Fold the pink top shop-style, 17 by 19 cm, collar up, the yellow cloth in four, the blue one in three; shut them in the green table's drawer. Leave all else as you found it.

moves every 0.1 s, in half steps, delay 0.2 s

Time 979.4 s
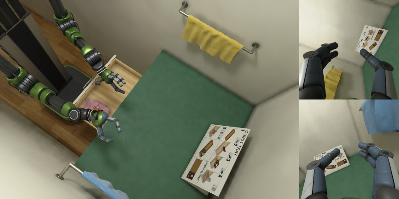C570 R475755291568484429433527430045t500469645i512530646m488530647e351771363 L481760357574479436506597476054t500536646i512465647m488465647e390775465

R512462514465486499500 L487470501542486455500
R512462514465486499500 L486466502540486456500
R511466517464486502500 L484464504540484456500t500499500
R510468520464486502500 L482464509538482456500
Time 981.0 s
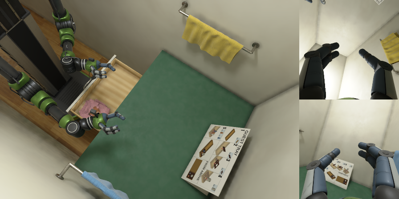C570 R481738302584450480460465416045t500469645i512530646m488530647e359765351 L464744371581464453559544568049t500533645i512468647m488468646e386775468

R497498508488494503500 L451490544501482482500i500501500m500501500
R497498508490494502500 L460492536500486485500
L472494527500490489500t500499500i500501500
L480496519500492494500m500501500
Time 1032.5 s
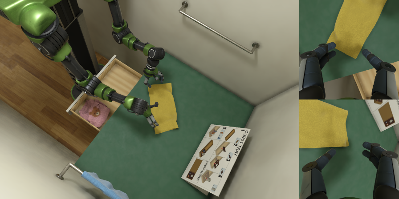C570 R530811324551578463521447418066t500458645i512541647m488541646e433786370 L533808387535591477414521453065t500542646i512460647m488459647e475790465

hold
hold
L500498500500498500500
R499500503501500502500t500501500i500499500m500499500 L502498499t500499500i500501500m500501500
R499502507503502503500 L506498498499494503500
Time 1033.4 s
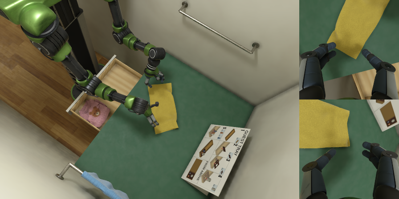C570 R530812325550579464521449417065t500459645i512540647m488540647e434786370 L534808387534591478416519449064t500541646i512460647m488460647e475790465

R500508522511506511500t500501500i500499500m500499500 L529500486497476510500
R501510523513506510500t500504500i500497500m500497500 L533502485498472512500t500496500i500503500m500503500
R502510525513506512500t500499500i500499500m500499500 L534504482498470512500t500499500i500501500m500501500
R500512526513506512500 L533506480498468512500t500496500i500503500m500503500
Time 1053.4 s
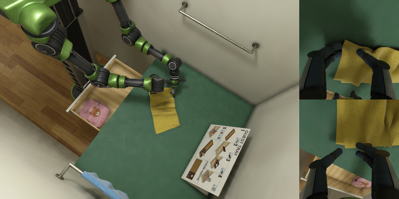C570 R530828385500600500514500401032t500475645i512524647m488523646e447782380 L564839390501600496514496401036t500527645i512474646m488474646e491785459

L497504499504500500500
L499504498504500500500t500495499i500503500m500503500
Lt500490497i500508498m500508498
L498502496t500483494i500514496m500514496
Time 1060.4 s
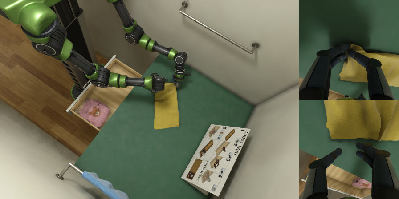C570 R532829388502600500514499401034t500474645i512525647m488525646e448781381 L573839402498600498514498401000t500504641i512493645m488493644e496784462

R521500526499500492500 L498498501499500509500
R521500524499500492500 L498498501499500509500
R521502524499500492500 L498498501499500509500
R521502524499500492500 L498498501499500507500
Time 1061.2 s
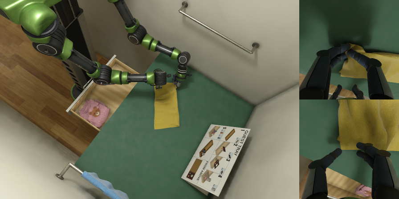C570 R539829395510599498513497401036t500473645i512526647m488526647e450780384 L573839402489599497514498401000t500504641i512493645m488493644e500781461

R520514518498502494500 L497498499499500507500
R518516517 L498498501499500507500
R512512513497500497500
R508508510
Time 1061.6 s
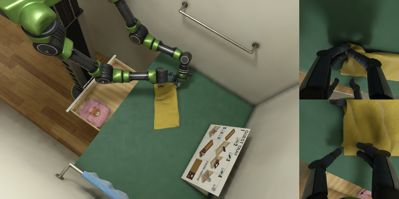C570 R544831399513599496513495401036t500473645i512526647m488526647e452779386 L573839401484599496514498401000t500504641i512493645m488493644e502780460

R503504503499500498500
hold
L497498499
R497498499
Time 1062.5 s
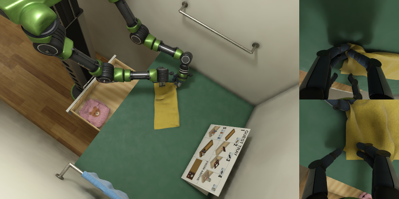C570 R546834401515599495512493401036t500473645i512526647m488526647e454778386 L573838402482598496514498401000t500504641i512493645m488493644e503780460

R498512501
R496516502
R496516502
R496516500
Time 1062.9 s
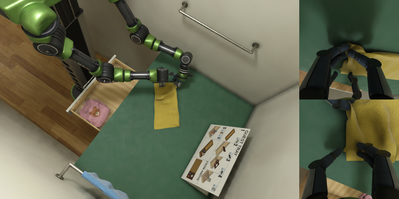C570 R546835401515599495512493401036t500473645i512526647m488526647e454778387 L573838401482598496514498401000t500504641i512493645m488493644e503780460

R497516499
R497514499
R498510501
hold
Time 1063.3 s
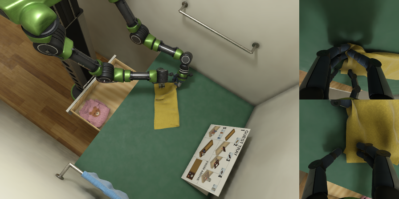C570 R546838401515599495512493401036t500473645i512526647m488526647e454778387 L573838402482598496514498401000t500504641i512493645m488493644e503780460

hold
R497504499
hold
Rt500498501
hold
Rt500501500i500498500m500498500
Rt500505499i500495499m500496499
Rt500510497i500491498m500492498
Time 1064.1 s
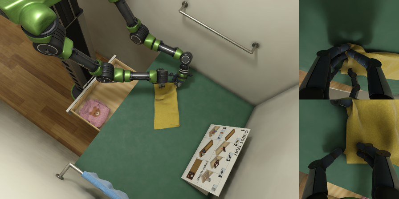C570 R546839401515599496513494401035t500474645i512526647m488526646e454778387 L573838401482598496514498401000t500504641i512493645m488493644e503779460

R498502496t500517494i500487496m500487496
Rt500515495i500488497m500488497
Rt500493503i500505502m500503502
R497498499t500489505i500508503m500507503
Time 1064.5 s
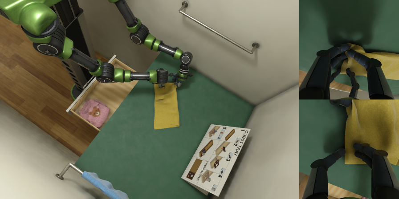C570 R546839401515599495512493401014t500486641i512516644m488518644e454778387 L573839401482598496514498401000t500504641i512493645m488493644e503779460

Rm500509504
R497500497t500498502i500501501m500506503
Rt500499501
Rt500501500m500500501
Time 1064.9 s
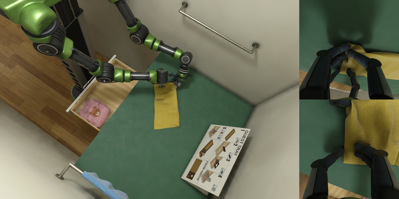C570 R546839401515599495512493401024t500479645i512521647m488520646e454778386 L573838402482598496514498401000t500504641i512493645m488493644e503780460

R498502496t500506498i500494498m500494498
Rt500512496i500491497m500490497
R498502496t500517493i500486495m500486495
Rt500511496i500491497m500489497
Rt500505499i500495499m500494499
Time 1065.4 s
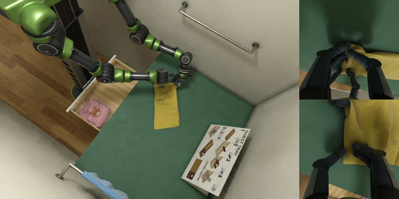C570 R547839400515599495512493401011t500487643i512514645m488515645e454778386 L573839401482598496514498401000t500504641i512493645m488493644e503779460

Rt500498502i500500501m500500501
Rt500498502i500501501m500501501
R497498499t500495503i500503502m500503502
R497498497t500492504i500505503m500506503
Rm500507503
R497500497t500498501i500502501m500504502
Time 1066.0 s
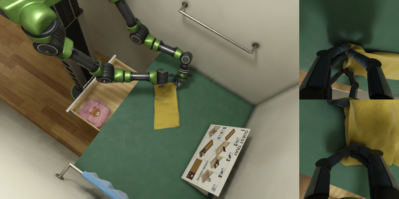C570 R547839400515599495512493401000t500491642i512510644m488508644e454778386 L573838402482598496514498401000t500504641i512493645m488493644e503780460

Rt500504499i500497499m500499500
Rt500507497i500494498m500496499
Rt500508497i500494498m500495499
R497500499t500510496i500492497m500492497
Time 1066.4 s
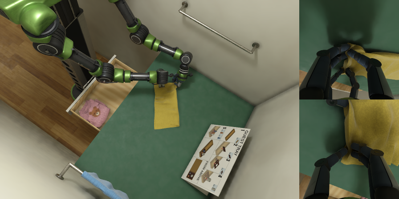C570 R546839400515599495512493401008t500487645i512513646m488511645e454778386 L573838402482598496514498401000t500504641i512493645m488493644e503779460

R497500499
Rt500511495i500490496m500490496
R499500498
R498500496t500515492i500486494m500486494
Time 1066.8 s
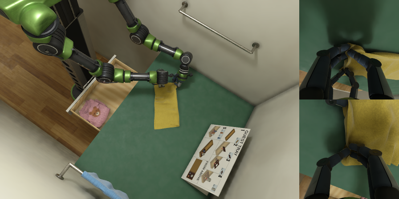C570 R546839400515599495512493401000t500494642i512508645m488508644e454778386 L573838401482598496514498401000t500504641i512493645m488493644e503780460

Rt500516491i500486493m500485494
Ri500485493
hold
Rt500517490m500486493
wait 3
R497498499t500515492i500488494m500488494 L498498501501500502500
R497496499t500505498i500496498m500496498 L498498501500500504500
R497494499t500492502i500507501m500507501 L498498501499500507500
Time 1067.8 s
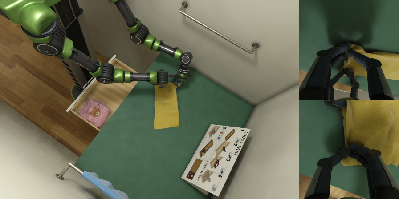C570 R547839399515599495512493401000t500495642i512507645m488506644e454778386 L573838402482598496514498401000t500504641i512493645m488493644e503780460

R498492501t500489503i500508502m500509502 L498498501497500510500
R498492501499500503500t500482503i500514502m500515502 L500496500498500512500
R498492501500500504500t500491502i500507501m500508501 L500496500498500512500
R498494501499500507500t500492501i500509501m500508501 L499496498498500512500
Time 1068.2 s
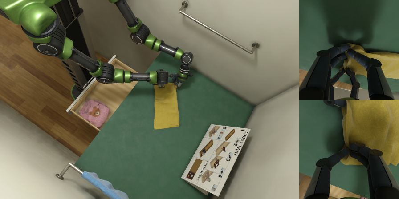C570 R547839399515599495512493401004t500490643i512511645m488510645e454778386 L573838402478597495514498401000t500504641i512493645m488493644e505779459

R498496501499500507500i500505500 L497498499498500512500
R498496501499500507500t500494500i500506500m500506500 L498496501498500512500
R498496501499500507500t500497500m500504500 L498496501498500512500
R496496502499500507500t500495500i500506500m500506500 L498498501500500511500
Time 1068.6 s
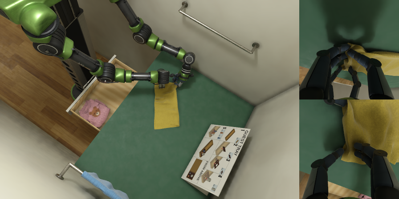C570 R546838399511599494513493401026t500478646i512521647m488521647e456777386 L573838401472596494514498401000t500504641i512493645m488493644e508776459

R496496502499500509500i500504500m500504500 L498498501499500509500
R497496503499500509500t500496500i500504500m500504500
R497496503
R494498502499500507500 L497498499
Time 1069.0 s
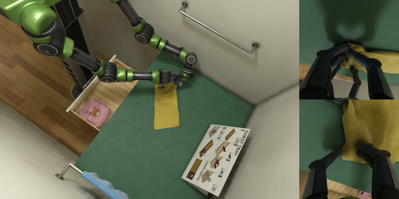C570 R546838399507600494513493401037t500473646i512526647m488526647e458775386 L573838402466594494514498401000t500504641i512493645m488493644e512774458

R494498502500500506500
R496498502500500504500
R496498502500500504500
R498500501
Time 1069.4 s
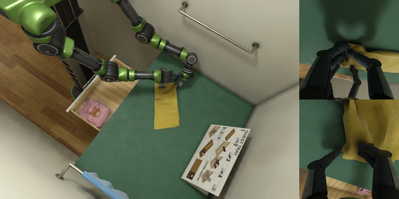C570 R546837400503600493513493401041t500470646i512528647m488529647e460773387 L573838402464593493514498401000t500504641i512493645m488493644e512774458

R497502499
R497504499502500499500
R497504499
R496506500
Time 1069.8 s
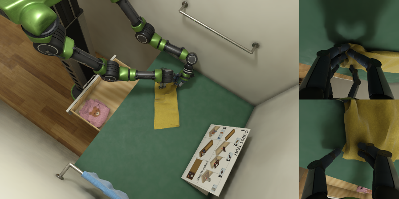C570 R546838400501600493513493401041t500470646i512528647m488529647e462772387 L573838402464593493514498401000t500504641i512493645m488493644e512774458

R496506500503500501500
hold
R497504499503500501500
hold
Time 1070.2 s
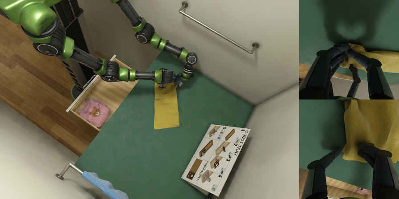C570 R546839400501600494514494401041t500470646i512528647m488529647e461773386 L573838402465593493514498401000t500504641i512493645m488493644e512774458

hold
hold
hold
R497502499497500499500t500502500i500499500m500498500
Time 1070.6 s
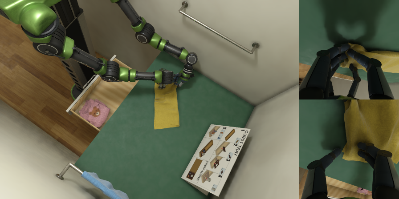C570 R546839400500600495514495401041t500471645i512528646m488529647e462772386 L573838402465593493514498401000t500504641i512493645m488493644e512774458

R497502497493500499500t500506499i500495499m500495499
R498504496490500497500t500513497i500490498m500490498
R498504494490500497500t500516495i500489497m500489497
R498504494493500499500t500520493i500485496m500485496
Rt500512496
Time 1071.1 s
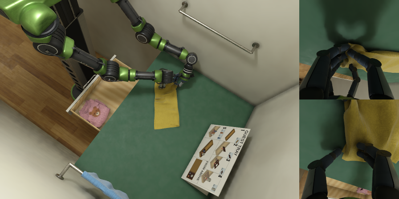C570 R546839400501600493514493401033t500475645i512524646m488525646e462772387 L573838402465593493514498401000t500504641i512493645m488493644e512774458

R497498497496500500500t500505500i500494500m500494500
Rt500498502i500499501m500499501
R497498497496500500500t500495503i500503502m500503502
R498498496t500492504i500505502m500505502
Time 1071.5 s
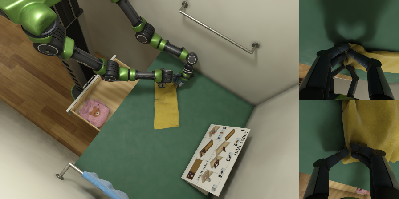C570 R546840399501599490514490401002t500492639i512511642m488511643e461773387 L573838401465593493514498401000t500504641i512493645m488493644e512774458

R498498496496500500500t500491505i500507503m500507503
R498498496t500493503i500504502m500504502
R499500498495500498500t500494503
R499502498t500497502i500499500m500499500
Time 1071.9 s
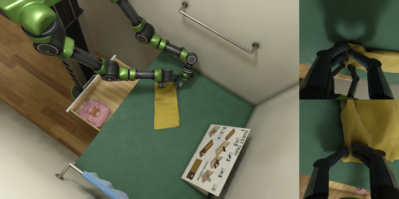C570 R546839399501599488514488402012t500487643i512515645m488515645e461773387 L573838402465593493514498401000t500504641i512493645m488493644e512774458

R497502499495500498500t500502500i500497499m500496499
R499502498495500498500t500509497i500492497m500491497
R498504496493500499500t500517493i500486495m500486495
R498502496493500499500t500519491i500484494m500485494
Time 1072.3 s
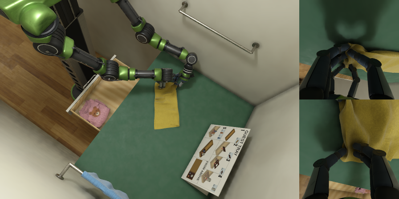C570 R546839398502599485513485402014t500485644i512516646m488516646e461773388 L573838401465593493514498401000t500504641i512493645m488493644e512773458

R497500497493500499500t500515492i500487495m500487495
R497498497493500499500i500488496
R497500497491500499500t500512494
R497500497491500499500t500513493m500488495
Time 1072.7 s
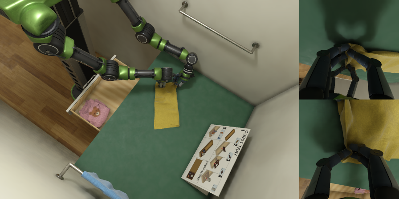C570 R546840398503598482513482403000t500495641i512508643m488508643e461773388 L573838402464593493514498401000t500504641i512493645m488493644e512774458

R498500496488500498500t500514493i500488495
R497500497488500498500i500488495m500488495
R497500497490500497500
R497498499t500515492i500487494
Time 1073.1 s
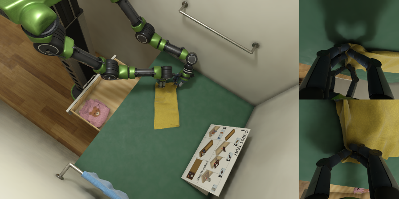C570 R546839397503597477513476404000t500495641i512507644m488507644e460773389 L573838402464593493514498401000t500504641i512493645m488493644e512774458

Rm500487494
hold
hold
hold
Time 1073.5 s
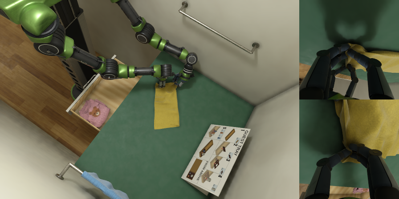C570 R546839397504596472513472405000t500495641i512507644m488507644e460774390 L573838402465593493514498401000t500504641i512493645m488493644e512774458

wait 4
R497500499
R497500497
hold
hold
L497496499
R497496497 L497494499499500498500
R497490497 L497488499
R497484497499500498500 L497484499498500496500
R497478497 L497478497496500495500
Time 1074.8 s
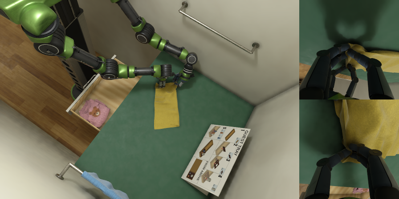C570 R546839397504596472513472405000t500495641i512507644m488507644e460774390 L573838401465593493514498401000t500504641i512493645m488493644e512774458

R496472495500498496500 L496474495495500493500
R495468493500498494500 L495468493493500494500
R495462489500498494500 L495464489493500492500
R497458486500498494500 L497460486492500490500
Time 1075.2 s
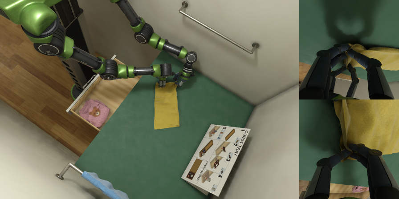C570 R546836396506596472513472405000t500495641i512507644m488507644e459774390 L573834401467594491514496401000t500504641i512493645m488493644e510775459

R497454482500498494500 L497458482492500490500
R497454477499498492500 L497454477492500490500
R496454474499498492500 L497454471492500490500
R497454467497498493500 L496454465494500490500
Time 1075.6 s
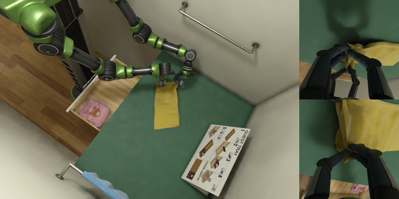C570 R546830394509596472513471405000t500495641i512507644m488507644e457776389 L573829399472595487514491401000t500504641i512493645m488493644e508777459

R498454462497498493500 L497456460494500491500
R498458458497498493500 L498460458494498491500
R499462455497498493500 L499464455494498490500
R498468453497498493500 L498468453494498490500
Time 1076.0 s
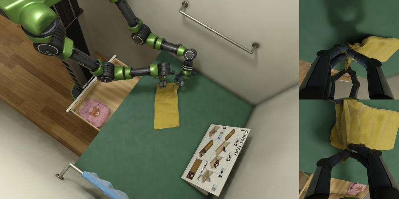C570 R546822388514595471513469406000t500495641i512507644m488507644e455777387 L573821393477596483513486402000t500504641i512493645m488493644e506778458

R500472452497498493500 L500472452494498491500
R499474451498498494500 L501474450493498492500
R500476448498498494500 L500476448493500492500
R500478446498498494500 L500480446493500492500
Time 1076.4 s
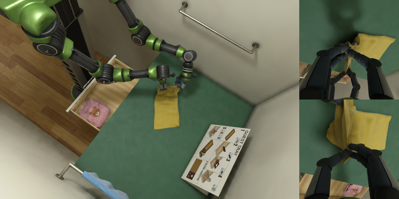C570 R546816381519594470513467406000t500495641i512507644m488507644e454778385 L574816385483596480514482403000t500504641i512493645m488493644e506777456

R499480444497498493500 L500482446493498492500
R499484444497498493500 L500486446493498492500
R501488444497498493500 L502488445493498492500
R501492444496498495500 L502492445493498492500
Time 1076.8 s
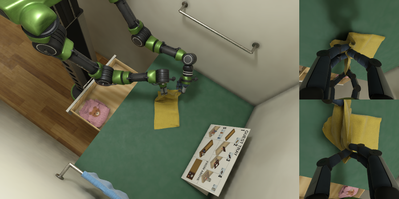C570 R547813372522592469513466407000t500495641i512507644m488507644e453778382 L574813376487596475513477404000t500504641i512493645m488493644e506776453

R501496444496498495500 L502496445493498492500
R501500444496498495500 L500502446493498494500
R500504446496498495500 L499506449493498494500
R499504461 L500504463
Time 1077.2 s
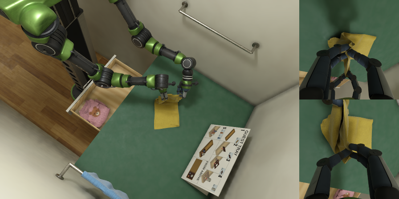C570 R547812362526591468513464408000t500495641i512507644m488507644e453778379 L575812367491595472513473405000t500504641i512493645m488493644e507774449

L499500481497500497500
hold
hold
L498498501
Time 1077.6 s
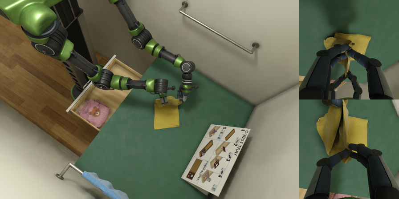C570 R547813356527590467513462408000t500495641i512507644m488507644e453778376 L575813361493595469513470405000t500504641i512493645m488493644e507772446

hold
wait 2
R499498503
hold
hold
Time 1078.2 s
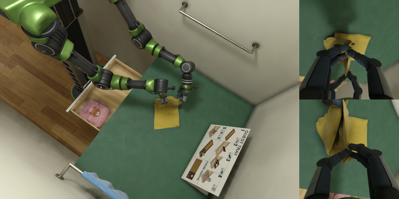C570 R548813356527590467513462408000t500495641i512507644m488507644e453778376 L575813361493595469513470405000t500504641i512493645m488493644e507772446

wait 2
R497498497501500497500 L497500497499500498500
R497500493 L497500493
R496502484 L498502486498498496500
R497504477501498497500 L497502477496498495500
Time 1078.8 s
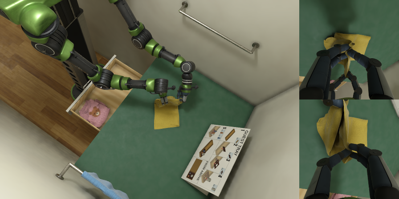C570 R548813356527590467513462408000t500495641i512507644m488507644e453778376 L575813361493595469513470406000t500504641i512493645m488493644e507772446

R496506469500498496500 L498504468495498493500
R497510460501498493500 L497508460495498493500
R496512458501498493500 L495510457494498491500
R495514457501498493500 L495512457494498491500
